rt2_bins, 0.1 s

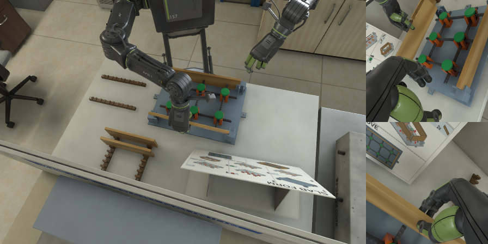R 585 -45 124, -37 13 -92, 86 -33 -39, 7, tips 15 34 124, 23 57 125, 6 56 125, -10 43 56, -22 42 51. L 405 256 192, 1 0 -100, -49 87 0, 49, tips 15 -15 124, 24 -79 125, 6 -78 125, -10 -40 66, -22 -40 60. Base. Camera 976 -29 916, -45 -4 -89, 10 99 -9

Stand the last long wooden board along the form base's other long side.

0 128 129 127 130 128 129 255 128 128 128 128 128 128 128 128 128 128 128 128 128 128 128 128 128 128 128 128 128 124 128 128 128 128 128 128 128 128 128 128 128 128 128 128 128 128 128 128
